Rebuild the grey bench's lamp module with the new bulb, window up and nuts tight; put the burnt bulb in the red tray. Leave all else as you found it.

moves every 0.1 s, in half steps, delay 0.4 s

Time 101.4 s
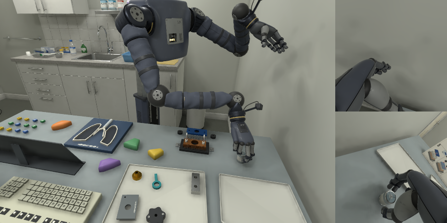C528 R576626394500600500514500401044t515517624i524576625m506576626r490540566l478539559e491575425 L616530458513566426405487471096t515512623i521394624m504394625r487393622l472396602e612545542

Rt500505498i499498499m500497498r500500499
Rt501509497i499495498m500494498r500500497l501500498
Rt501512497i499494498m500494498
Rt501511498r500500497l501500497
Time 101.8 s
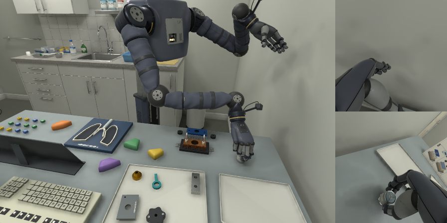C528 R576626394500600500514500401026t515525625i524567626m506566626r490540566l478539559e491575425 L616530457513566426405487471096t515512623i521394624m504394625r487393622l472396602e612545542

Rm499494498r500500497
Rl500500498
Rr500500497l500500498
hold
R500496500r500501497l500501498
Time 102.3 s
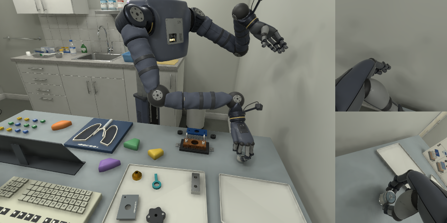C528 R576626394500600500514500401025t515525624i524566625m507565625r490540563l479539557e491575425 L616530457513566426405487471096t515512623i521394624m504394625r487393622l472396602e612545542

R500484500
R500466500l500501498
R500442500r500501498l500501498
R497422501e501488479
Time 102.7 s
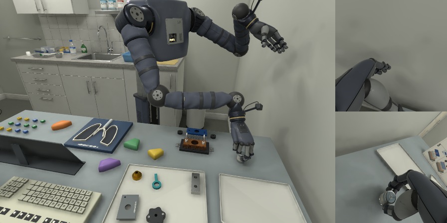C528 R576626394500600500514500401025t515525624i524566625m506565625r490540560l479539554e491575425 L616530457513566426405487471096t515512623i521394624m504394625r487393622l472396602e612545542

R487414506
R470422513499502502500r499502499l500501499
R449446524502510501500
R433472533502518501500
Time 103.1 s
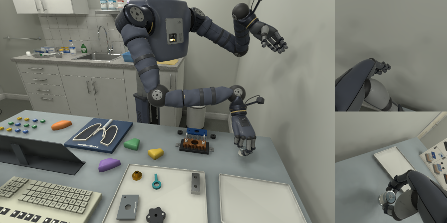C528 R576616394501600500514500401025t515525624i524566625m506565625r490541557l478541552e491574424 L616530457513566426405487471096t515512623i521394624m504394625r487393622l472396602e612545542

R425492537499520502500
R423500538499518502500e450522514
R421504537502518501500e446520515
R423504538502518501500e450532546
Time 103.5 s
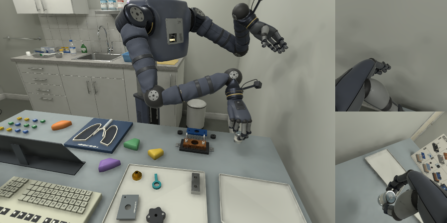C528 R568602398501600500509500400025t515525624i524566625m506565625r490543556l478542551e488574421 L616530457513566426405487471096t515512623i521394624m504394625r487393622l472396602e612545542

R423504538499518502500e455546596
R422504540499518502500e457546621
R420504539499518502500e455534614
R425506537499516502500t500511498m501495499e456520593
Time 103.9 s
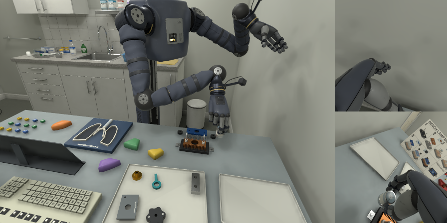C528 R551602406501600500495500400025t515525624i524566625m506565625r490543556l478542551e477579425 L616530457513566426405487471096t515512623i521394624m504394625r487393622l472396602e612545542

R454504522499510502500e472510554
R483502507
hold
hold
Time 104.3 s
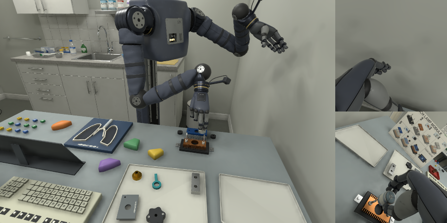C528 R535602414501600500482500402025t515525624i524566625m506565625r490543556l478542551e467587446 L616530458513566426405487471096t515512623i521394624m504394625r487393622l472396602e612545542

R502500501
hold
hold
R502500501
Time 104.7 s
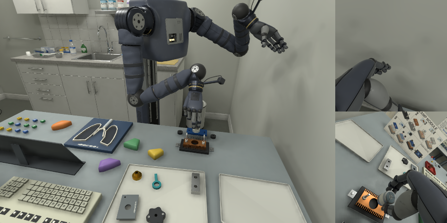C528 R531603416500600500480500402025t515525624i524566625m507565626r490543556l478542551e464588453 L616530457513567426405487471096t515512623i521394624m504394625r487393622l472396602e612545542

R502500501
hold
hold
hold
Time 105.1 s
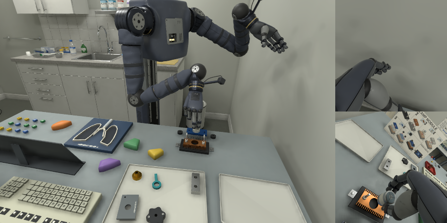C528 R531603416500600500480500402025t515525624i524566625m507565626r490543556l478542551e464588453 L616530458513566426405487471096t515512623i521394624m504394625r487393622l472396602e612545542

R498526499509500499500
R498554495518500498500
R496564494520500499500
R496558494518500498500
R497542497
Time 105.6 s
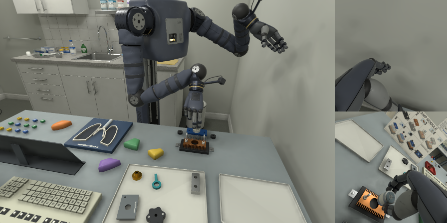C528 R531603416500600500480500402025t515525624i524566625m507565626r490543556l478542551e464588453 L616530457513566426405487471096t515512623i521394624m504394625r487393622l472396602e612545542

R499524497
R499510496500500500500
R499504491
R499502496493500502500
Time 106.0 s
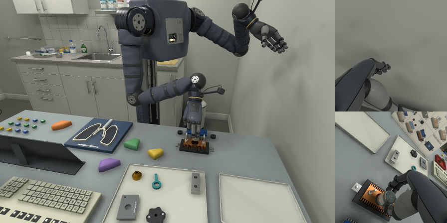C528 R531615415501599513480513403025t515525624i524566625m507565626r490543556l478542551e461589456 L616530457513566426405487471096t515512623i521394624m504394625r487393622l472396602e612545542

R501502504484500503500
R501502509482500504500
R501502509483500505500
R502504507489500502500
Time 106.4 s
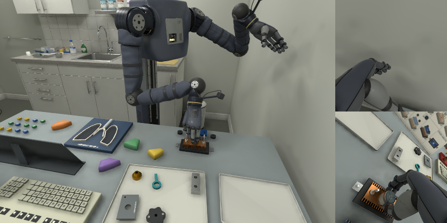C528 R530619414501599515480514403025t515525624i524566625m507565626r490543556l478542551e461589456 L616530458513566426405487471096t515512623i521394624m504394625r487393622l472396602e612545542

R502504505
R501502503
hold
hold
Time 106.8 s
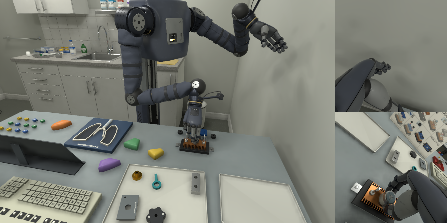C528 R531619415498600503479502402025t515525624i524566625m507565626r490543556l478542551e460589457 L616530458513566426405487471096t515512623i521394624m504394625r487393622l472396602e612545542

hold
hold
R498500499
hold
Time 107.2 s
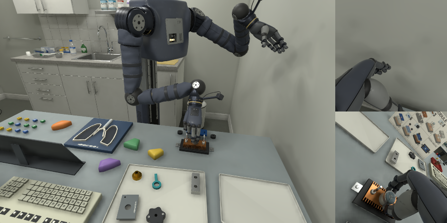C528 R531620416498600501480500402025t515525624i524566625m507565626r490543556l478542551e459589458 L616530457513566426405487471096t515512623i521394624m504394625r487393622l472396602e612545542

hold
hold
R500506500t501512497m499494498e498498495
R500514500t501509498i499497499m499496498e496498494
R500512500t500503500i500499500m500499500
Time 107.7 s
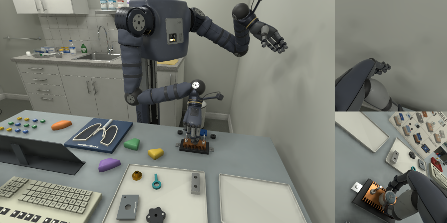C528 R531620416498600501480500402025t515525624i524566625m507565626r490543556l478542551e459589458 L616530457513566426405487471096t515512623i521394624m504394625r487393622l472396602e612545542

Rt500499500i500501500m501501500
Rt500498500i500502500m501502500
Rt500497500i500503500m500503500
Rt500496500i500504500m500504500
Rt500494500i500506500m500509500r500498504l500498503
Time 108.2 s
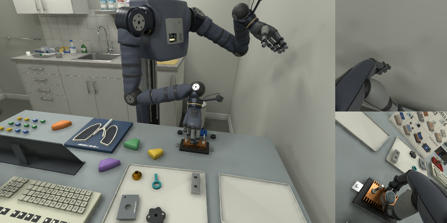C528 R531622416498600501479500402026t515525624i524567625m506566626r490543556l478542551e459588457 L616530457513566426405487471096t515512623i521394624m504394625r487393622l472396602e612545542

Rt500496500i500505500m500507499r500499504l500499503
Rr500498507l501498506
Rl501499503
Rr500500504l501498504
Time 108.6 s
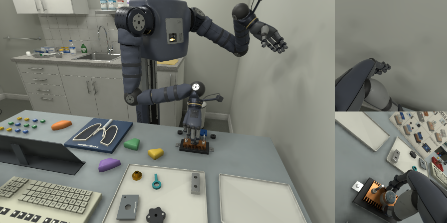C528 R531622416498600501480500402032t515522625i524570625m507569626r490543556l478542551e459588457 L616530457513566426405487471096t515512623i521394624m504394625r487393622l472396602e612545542

Rr500500502l501499503
Rr500500502
Rr500500502
Rr500500502l500500501
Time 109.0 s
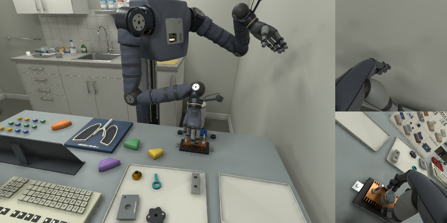C528 R531622416498600501480500402042t515518625i524575625m507576625r490541562l478540556e459588457 L616530458513566426405487471096t515512623i521394624m504394625r487393622l472396602e612545542

R500492500t500497500i500503500m499502500
R500460500
R501428504t500497500i500504500m500503500
R504432525t500496500i500504500m500504500
R510454548500500500500i500504500
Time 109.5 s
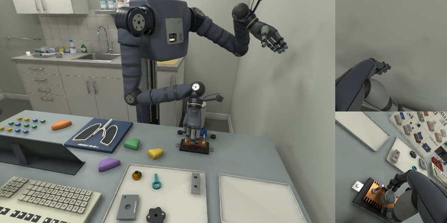C528 R531622416498600501480500402042t515518625i524575625m507576625r490541566l479539559e459588457 L616530457513566426405487471096t515512623i521394624m504394625r487393622l472396602e612545542

R517478572t500495500i500505500m500505500e518502528
R520494586498500499500i500503500m500503500e514500537
R520510581t500495500i500505500m500505500e509500541
R516522569501500498500i500503500e502498535
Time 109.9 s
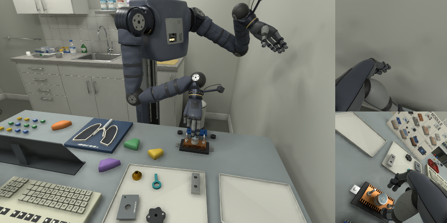C528 R531611418499600501479500402049t515515625i524579625m506579625r490541566l479539560e462588457 L616530457513566426405487471096t515512623i521394624m504394625r487393622l472396602e612545542

R510544544t500496500i500504500m500504500e492500523
R504558518m500503500e485500512
R501542504
hold
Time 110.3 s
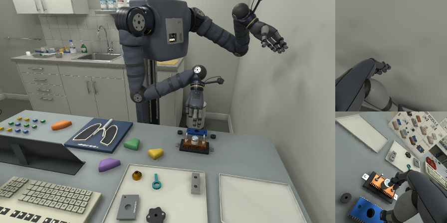C528 R535609434499600499479499402059t515510625i524584625m506584625r490541566l479539560e465589465 L616530458513566426405487471096t515512623i521394624m504394625r487393622l472396602e612545542

R498502499
hold
R500504500
R501528498
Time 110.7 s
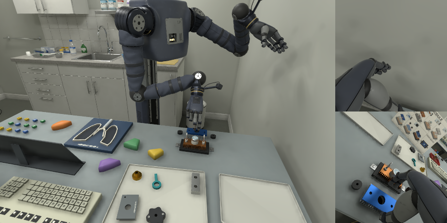C528 R537618440500600500479500402067t515506625i524588625m506588625r490541566l479539560e463588468 L616530457513566426405487471096t515512623i521394624m504394625r487393622l472396602e612545542

R501552498
R498556499500502500500
R498548499
R500528500
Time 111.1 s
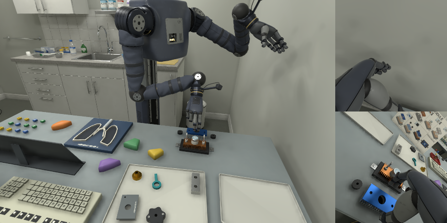C528 R536619440500600500480500402067t515506625i524588625m506588625r490541566l479539560e463588468 L616530458513566426405487471096t515512623i521394624m504394625r487393622l472396602e612545542

hold
hold
Rt500503500i500496500m500496500
Rt500511500i500488500m500488500
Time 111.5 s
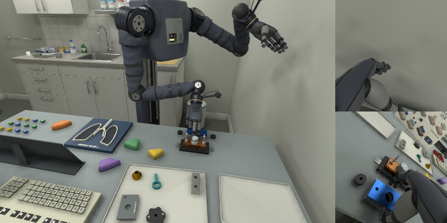C528 R536629440500600500479500402067t515506625i524588625m506588625r490541566l479539560e461588469 L616530457513566426405487471096t515512623i521394624m504394625r487393622l472396602e612545542

Ri500488500m500488500
Rt500510500i500495500m500494500
Rt501501500i499499500m500500499
Rt501509499i499496499m500497499r500500498l500501498
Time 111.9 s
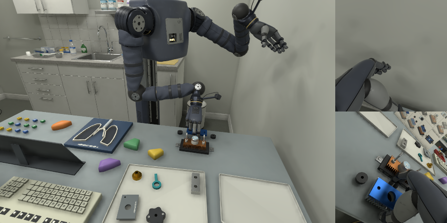C528 R536631440500600500479500402064t515507625i524586625m506586625r490541566l479539560e461588469 L616530457513566426405487471096t515512623i521394624m504394625r487393622l472396602e612545542

Rt501515498i499493499m500493499r500500497l501500497
Rt501517498i499491499m500492499l501500497
Rt501518497i499490499m500491498r500500497l501501497
Rm500490498r500500497l501501497
Rt501518497
Rr500500497l500500498
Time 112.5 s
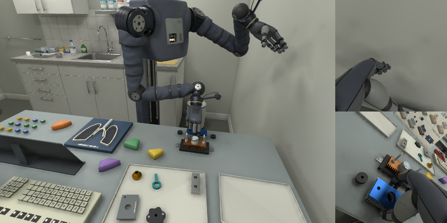C528 R537631440500600500479500402052t515513625i524580625m506580625r490541565l479539558e461588469 L616530458513566426405487471096t515512623i521394624m504394625r487393622l472396602e612545542

hold
R500496500m499491498r500501497l500500498
R500484500
R500466500
R500444500r500501498l500501499e507500492
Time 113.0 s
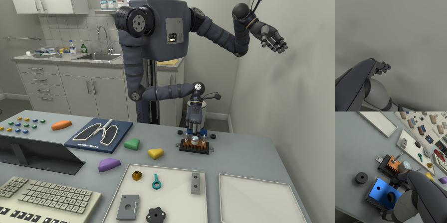C528 R536631440500600500479500402051t515513624i524579625m507579625r490541560l479540554e461588469 L616530457513566426405487471096t515512623i521394624m504394625r487393622l472396602e612545542

R500428500
R501422498
R499426496
R494440475
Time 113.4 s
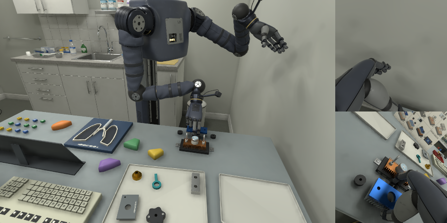C528 R536626440500600500479500402051t515513624i523579625m506579625r490541558l479540552e461588469 L616530457513566426405487471096t515512623i521394624m504394625r487393622l472396602e612545542

R488458451e507502486
R483478434
R483492428
R482498426
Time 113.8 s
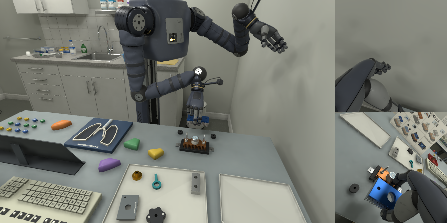C528 R536612439500600500479500402051t515513624i523579625m506579625r490542556l478541551e465588468 L616530457513566426405487471096t515512623i521394624m504394625r487393622l472396602e612545542

R483500430
R488510451
R494520476
R498516493
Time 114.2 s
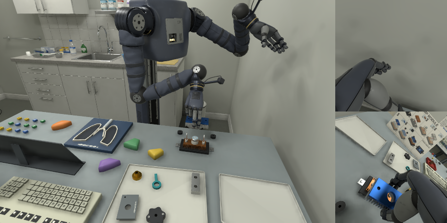C528 R533606425500600500479500402051t515513624i523579625m506579625r490542556l478541551e465589463 L616530457513566426405487471096t515512623i521394624m504394625r487393622l472396602e612545542

R500504500498498499500
hold
hold
R498502499
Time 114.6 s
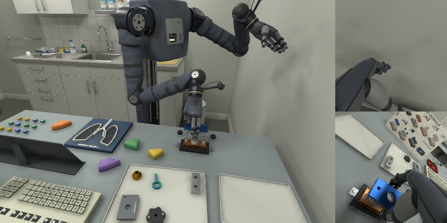C528 R531609416500600501479500402051t515513624i523579625m506579625r490542556l478541551e462589458 L616530457513566426405487471096t515512623i521394624m504394625r487393622l472396602e612545542

R498504499t500518497i500490499r499501499l500501500
R498506499
R500506500
R500508500
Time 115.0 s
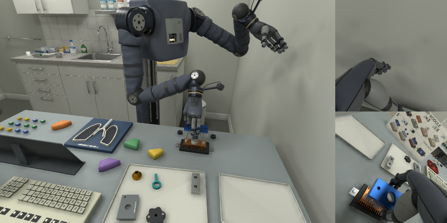C528 R531609416500600500480500402051t515513624i523579625m506579625r490542556l478541551e462589458 L616530457513566426405487471096t515512623i521394624m504394625r487393622l472396602e612545542

R500508500
hold
hold
hold
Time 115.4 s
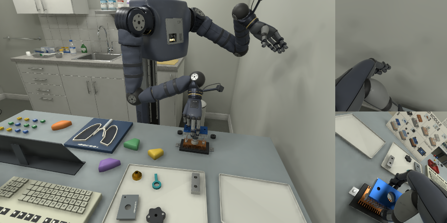C528 R530611415500600500480500402051t514513624i524579625m506579625r489543556l478542551e461589459 L616530457513566426405487471096t515512623i521394624m504394625r487393622l472396602e612545542

R500510500500502500500
R500520500
R500514500500502500500
hold
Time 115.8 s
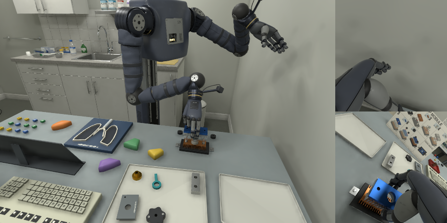C528 R531612415500600500480500402051t514513624i524578625m506579625r489543556l478542551e461589459 L616530457513566426405487471096t515512623i521394624m504394625r487393622l472396602e612545542

hold
R499500502
R501498504
hold
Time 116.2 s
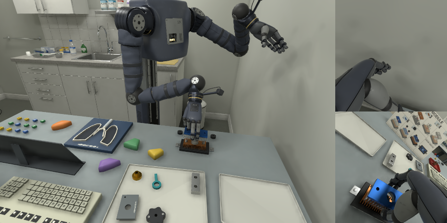C528 R531615415500600500478500402051t514513624i524578625m506579625r489543556l478542551e460589460 L616530457513566426405487471096t515512623i521394624m504394625r487393622l472396602e612545542

R500498500
R499498497
R498498493
Rt502519498
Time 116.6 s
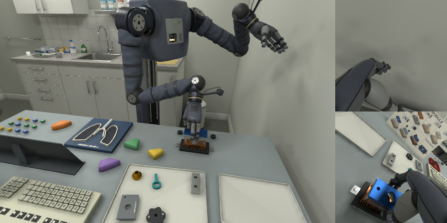C528 R531615416500600500478500402051t514513624i524578626m506579625r489543556l478542551e461589460 L616530457513566426405487471096t515512623i521394624m504394625r487393622l472396602e612545542

R501498498
R503498499e501500492
R504500501
hold
